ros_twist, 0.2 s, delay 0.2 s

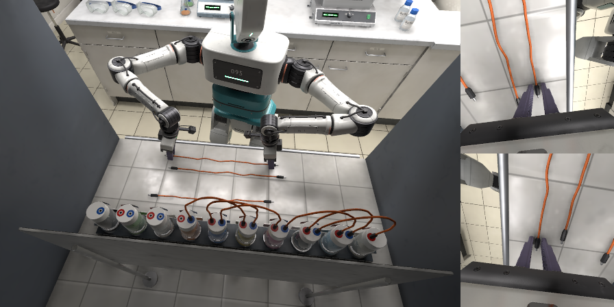R 437 -204 14, 4 -17 -98, 97 23 0, 21. L 332 231 14, -4 17 -98, -97 -23 0, 21. Base. Camera 903 232 907, -52 -18 -83, -33 94 1

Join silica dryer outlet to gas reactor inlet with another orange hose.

right_twist: {linear: {x: 0.000, y: 0.000, z: 0.000}, angular: {x: 0.00, y: 0.00, z: -0.02}}
right_gripper: {position: 0.000}
left_twist: {linear: {x: 0.000, y: 0.000, z: 0.000}, angular: {x: 0.00, y: 0.00, z: 0.00}}
left_gripper: {position: 0.000}
cmd_vel: {linear: {x: 0.000, y: 0.000}, angular: {z: 0.00}}
